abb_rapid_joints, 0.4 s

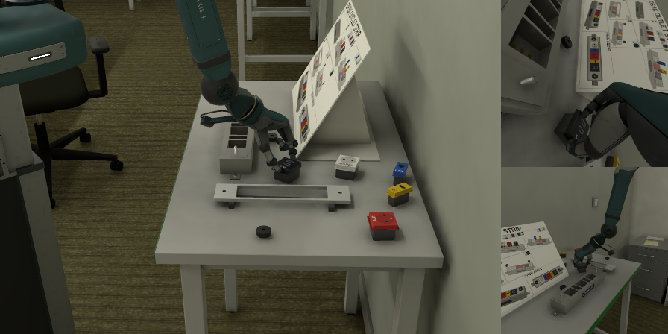R joints -73 72 95 -32 -39, 237 561 888, 43 11 -90, -23 97 1, 28, tips 14 15 124, 15 73 125, 6 43 71. Torso joints 865. Base. Camera 1156 -211 1536, -71 52 -48, 60 80 -2
MoveAbsJ [-73.4,72.0,95.2,-31.7,-38.8], vmax, fine, tool0;
g_MoveTo 27.8;
Set_thumb [14.3,15.3,124.0];
Set_index [15.5,72.9,125.4];
Set_middle [6.1,43.3,70.7];
Set_torso [865.1];
Set_base [0.0,0.0,0.0];

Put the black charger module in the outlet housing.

MoveAbsJ [-71.2,71.3,91.0,-20.1,-9.6], vmax, fine, tool0;
g_MoveTo 12.2;
Set_thumb [15.7,21.5,123.5];
Set_index [16.1,67.5,124.7];
Set_middle [6.2,43.3,66.7];
Set_base [0.3,0.0,0.0];
